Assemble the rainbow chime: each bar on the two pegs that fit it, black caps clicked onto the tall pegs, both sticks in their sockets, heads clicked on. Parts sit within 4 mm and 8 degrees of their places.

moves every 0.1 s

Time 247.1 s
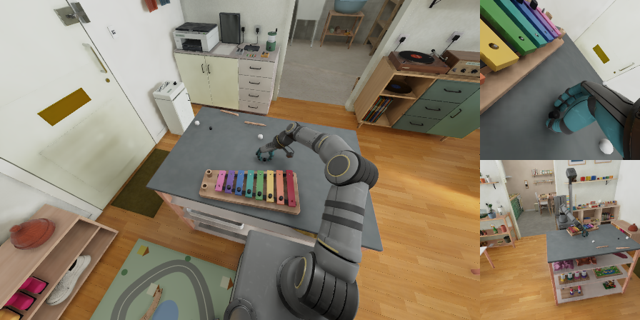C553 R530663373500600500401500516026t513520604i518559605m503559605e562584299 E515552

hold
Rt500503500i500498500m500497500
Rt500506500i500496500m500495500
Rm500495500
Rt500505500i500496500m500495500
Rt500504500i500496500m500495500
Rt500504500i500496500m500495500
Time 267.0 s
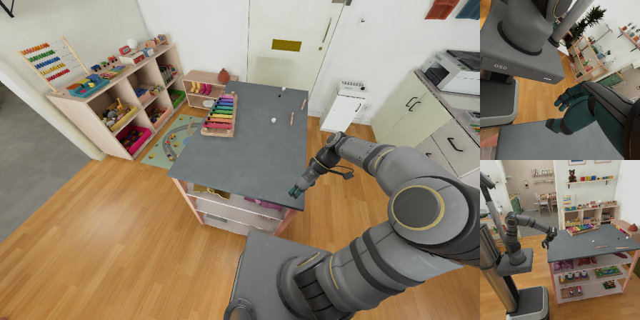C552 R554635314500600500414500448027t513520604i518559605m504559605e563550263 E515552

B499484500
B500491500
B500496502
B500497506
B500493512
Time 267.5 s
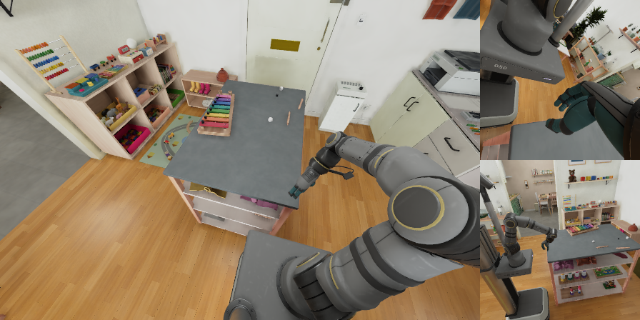C552 R554635314500600500414500448027t513520604i518559605m504559605e564550263 E515552

B501488519
B501484527
B501480534
B501476541
B501473547
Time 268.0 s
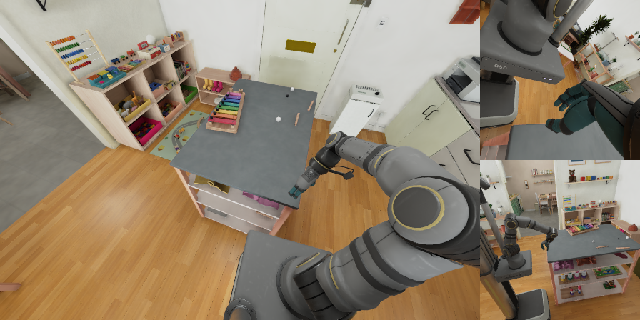C552 R555635314500600500414500448027t513520604i518559605m504559605e564550263 E515552

B502469553
B503466559
B503462564
B503460569
B503457574
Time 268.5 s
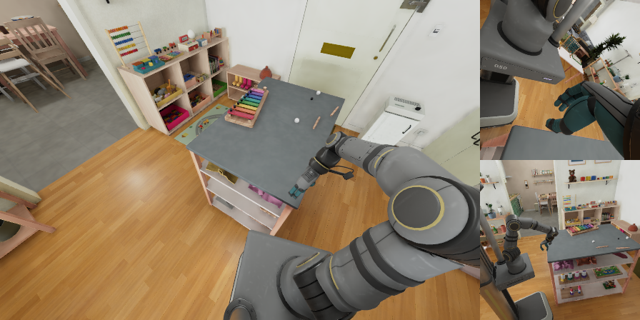C552 R554635314500600500414500448027t513520604i518559605m504559605e564550263 E515552

B504455578
B504453581
B505452583
B505450586
B505449588
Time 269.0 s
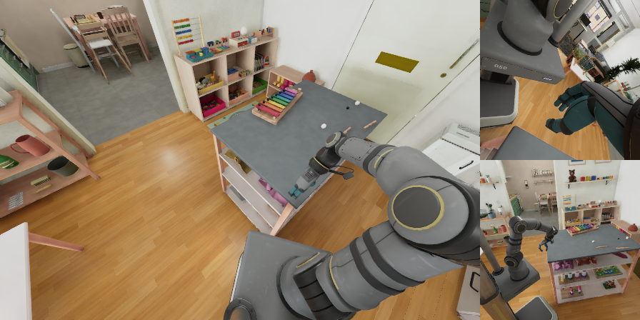C552 R555635314500600500414500448027t513520604i518559605m504559605e564550264 E515552

B505448589
B505448589
B505448590
B505449589
B505449588
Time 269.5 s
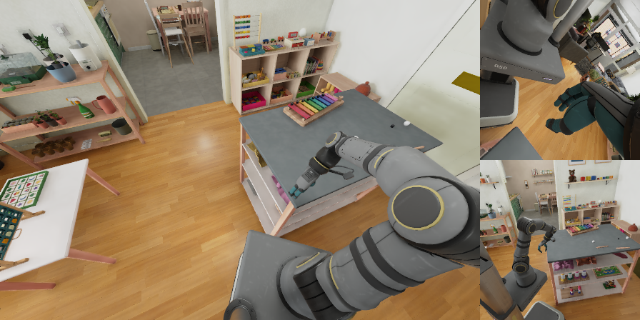C552 R554635314500600500414500448027t513520604i518559605m504559605e564550264 E515552

B505450585
B504452583
B504454580
B504456577
B504457572
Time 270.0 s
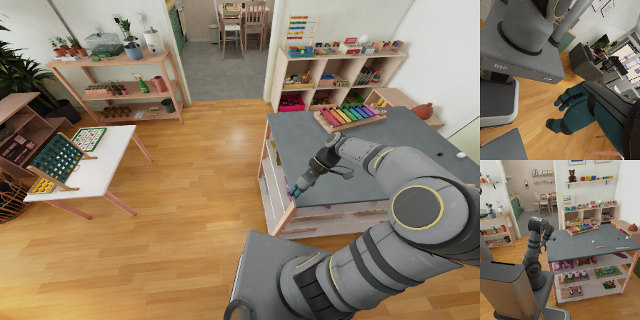C552 R554635314500600500414500448027t513520604i518559605m504559605e564550264 E515552

B503460568
B502463563
B502467558
B502470551
B502474545
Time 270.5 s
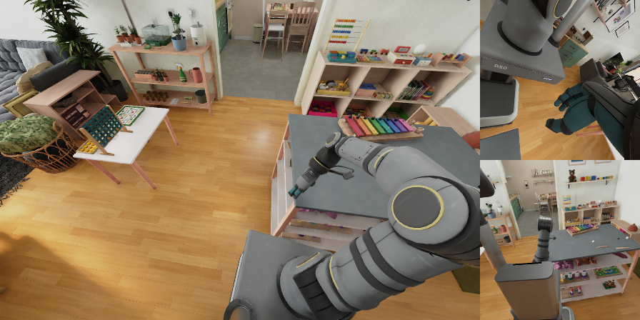C552 R554635314500600500414500448027t513520604i518559605m504559605e563550264 E515552

B501477539
B501481533
B501485525
B501490518
B500494511
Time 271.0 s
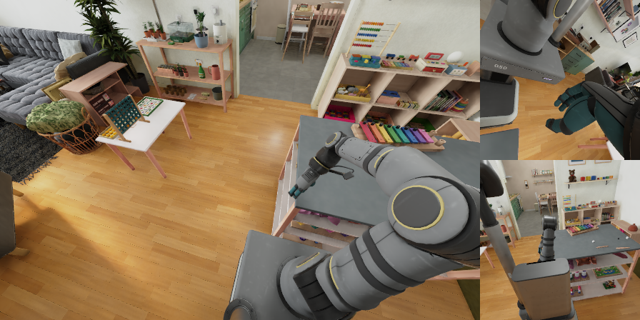C552 R554635314500600500414500448027t513520604i518559605m504559605e563550263 E515552

hold
B500496500
B500491499
B500484500
B499478500
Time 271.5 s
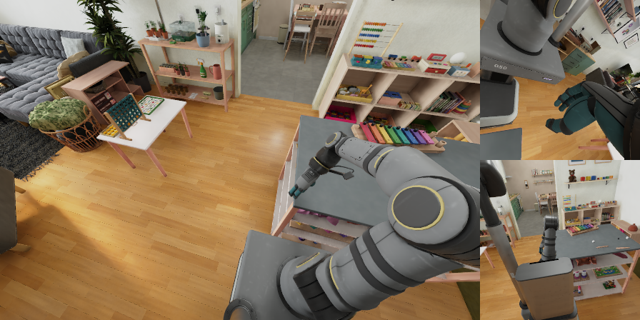C552 R555635314500600500414500448027t513520604i518559605m504559605e564550263 E515552

B499473500
B499467500
B500462500
B499456500
B499451500
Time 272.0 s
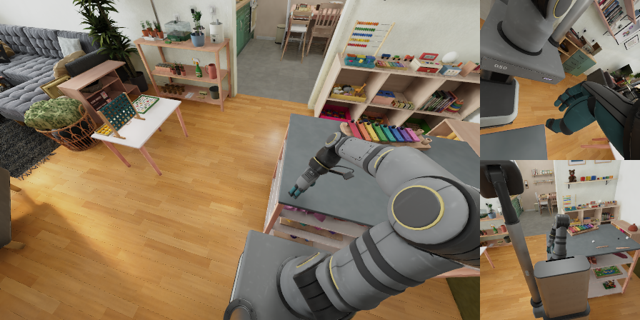C552 R555635314500600500414500448027t513520604i518559605m504559605e564550263 E515552

B499446500
B499443500
B499439500
B499435500
B499431500
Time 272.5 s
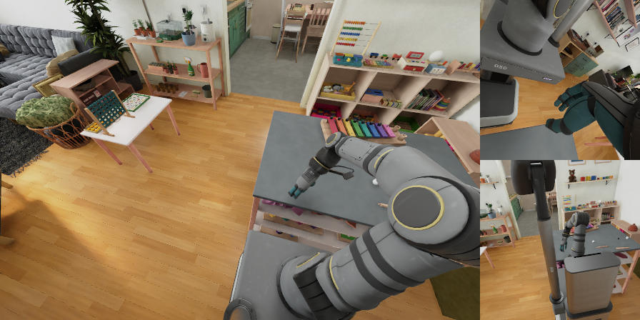C552 R555635314500600500414500448027t513520604i518559605m504559605e564550263 E515552

B499428500
B499426500
B498425499
B498424499
B498422500
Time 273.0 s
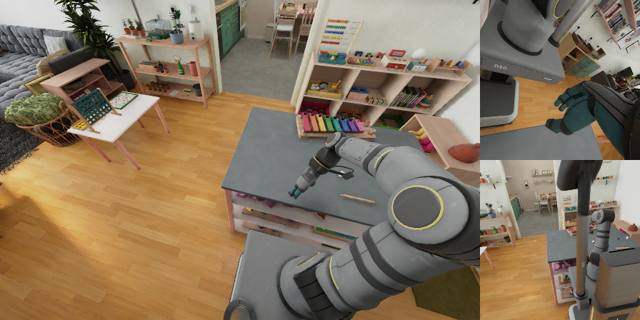C552 R554635314500600500414500448027t513520604i518559605m504559605e564550263 E515552

B499421500
B499422500
B499423500
B499423500
B499424500
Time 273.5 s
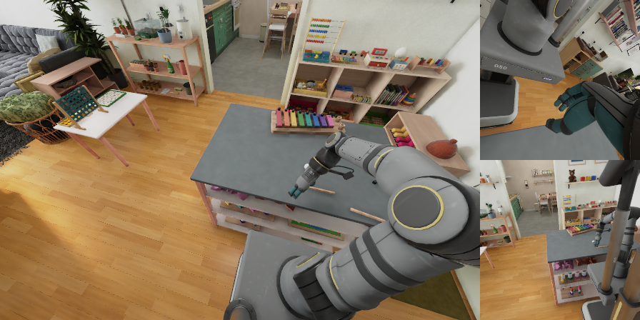C552 R554635314500600500414500448027t513520604i518559605m504559605e564550263 E515552

B498426500
B498429500
B499432500
B499435500
B499439500
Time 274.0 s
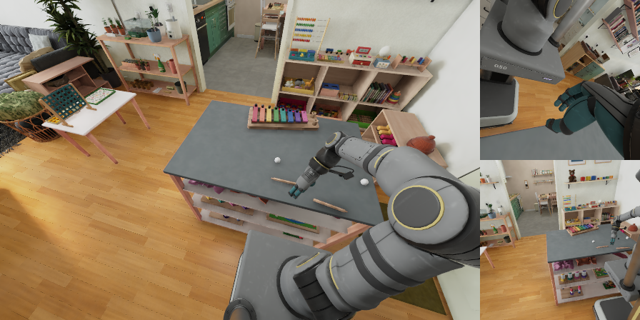C552 R554635314500600500414500448027t513520604i518559605m504559605e563550263 E515552

B499443500
B499447500
B499451500
B499456499
B499462499
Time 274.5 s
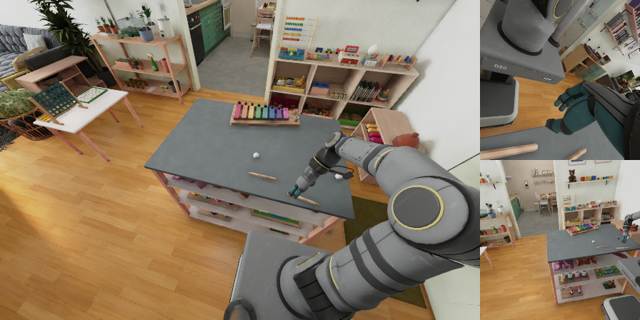C552 R554635314500600500414500448027t513520604i518559605m504559605e563550264 E515552

B499468500
B500473501
B500479500
B500485500
B500491500
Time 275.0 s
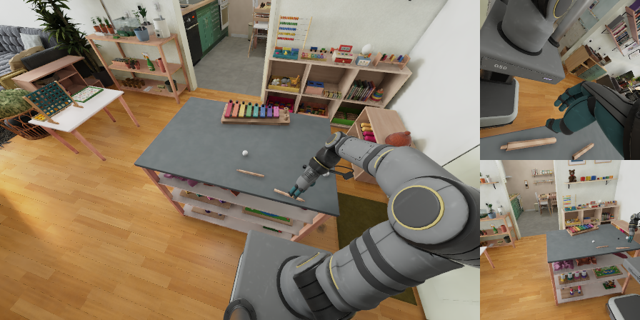C552 R554635314500600500414500448027t513520604i518559605m504559605e563550264 E515552

hold
hold
hold
hold
hold
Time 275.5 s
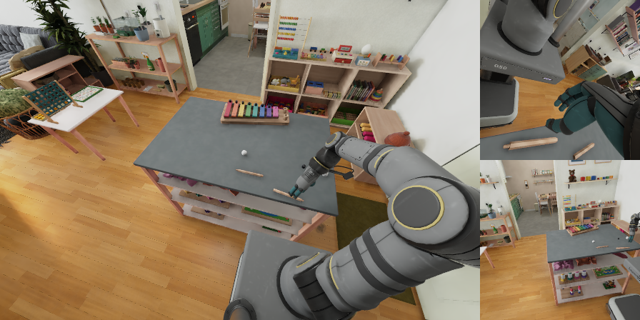C552 R554635314500600500414500448027t513520604i518559605m504559605e564550263 E515552

B501498500
B503490500
B507476500
B511461500
B515449500
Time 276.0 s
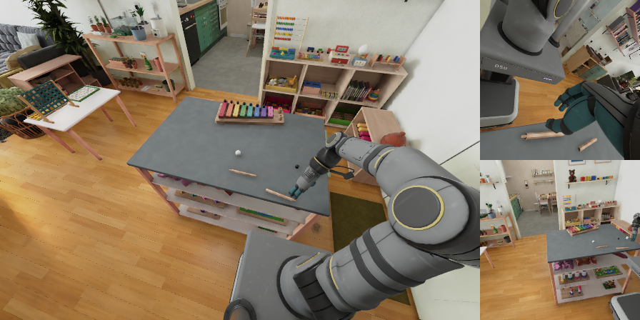C552 R555635314500600500414500448027t513520604i518559605m504559605e562550263 E515552

B516443501
B516442501
B515447500
B513456500
B509470500
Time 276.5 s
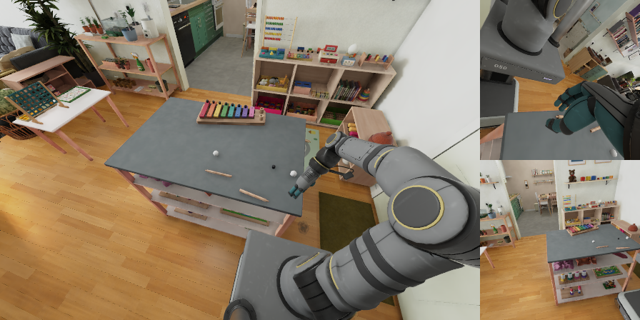C552 R554636314500600500414500448027t513520604i518559605m504559605e561550263 E515552

B504485500
B501495503
B500497508
B500493515
B500489522
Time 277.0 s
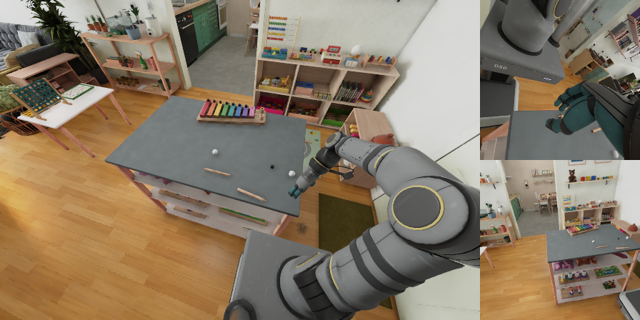C552 R555635314500600500414500448027t513520604i518559605m504559605e564550263 E515552

B501485530
B501482536
B501478543
B501475549
B502472555
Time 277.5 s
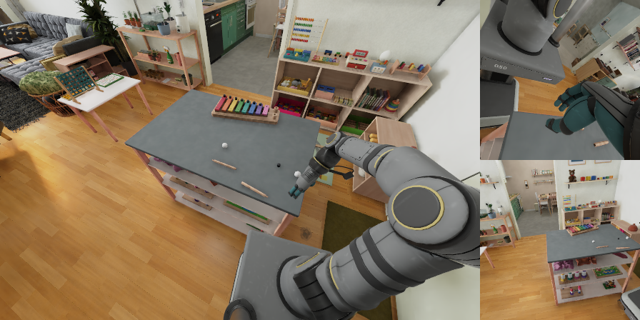C552 R554635314500600500414500448027t513520604i518559605m504559605e563550263 E515552

B502470560
B502467566
B502464570
B503462575
B503461578
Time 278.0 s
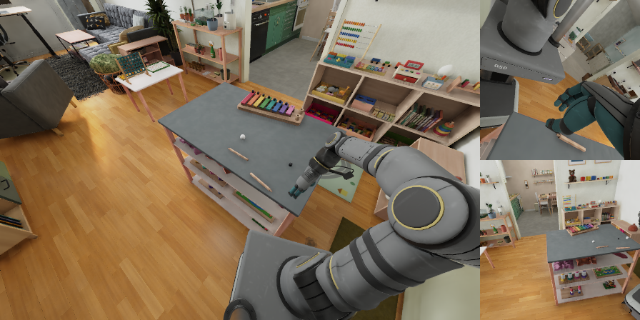C552 R554635314500600500414500448027t513520604i518559605m504559605e563550264 E515552

B504459582
B504458584
B504456587
B504456588
B504455589
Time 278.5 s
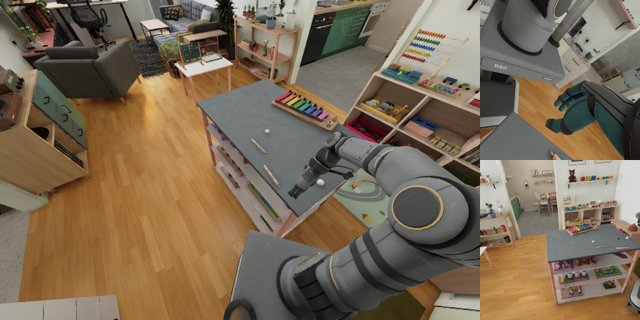C552 R554635314500600500414500448027t513520604i518559605m504559605e562550264 E515552

B504455589
B504455589
B504456588
B504457587
B506456589
